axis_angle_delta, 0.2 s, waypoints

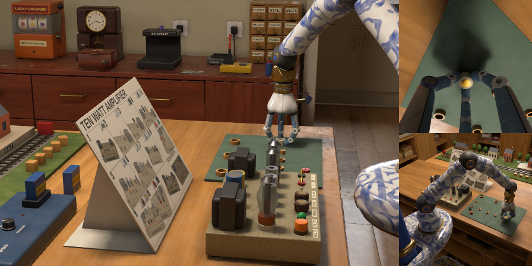R 426 -351 25, 0 0 -100, -9 100 0, 21, tips 0 -18 146, 16 10 147, -16 9 146. Base. Camera 341 1435 594, 17 -94 -30, -98 -18 0

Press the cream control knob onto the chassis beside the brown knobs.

position: 0.0 0.0 0.0; gripper: 0.5; thumb: 0.0 2.3 -1.2; index: -2.8 -1.7 -2.0; middle: 2.7 -1.6 -1.9
base: 0.0 0.0 0.0
